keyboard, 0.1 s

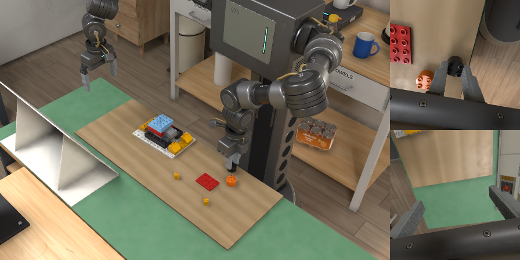R -301 982 1362, 0 100 0, -63 0 -77, 110. L 155 1132 1119, 0 100 0, 73 0 69, 25. Base. Camera 1172, 2 66 75, 100 -3 0

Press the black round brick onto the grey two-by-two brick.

L> a4 r11 w2 x24
